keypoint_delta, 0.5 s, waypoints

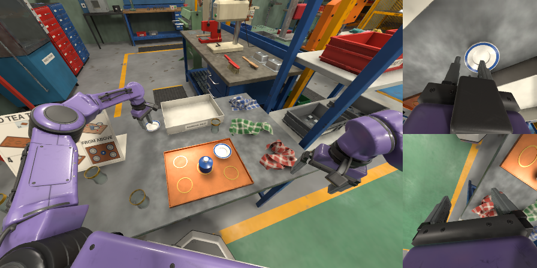R 347 404 178, 0 100 0, -80 0 59, 94. L -313 538 560, 0 100 0, 37 0 93, 43. Base. Head 10 48. Camera 1396, 0 74 67, 100 0 0

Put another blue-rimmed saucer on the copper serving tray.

R500500500 L498540500 B500500500
